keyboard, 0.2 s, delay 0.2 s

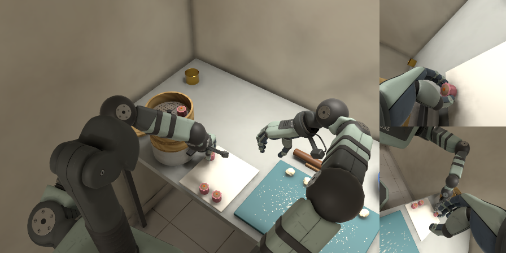R 163 761 634, -13 99 5, -92 -14 38, 34, tips 13 16 104, 18 62 106, 3 63 105, -11 63 102. L -1 991 826, 0 100 -1, -24 -1 -97, 26, tips 13 -20 104, 20 -58 105, 6 -59 105, -8 -34 54. Base. Camera 1022, -5 72 70, 100 7 0

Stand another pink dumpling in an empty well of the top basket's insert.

L> r19 x16 index 1 2 0 ring 0 0 -2
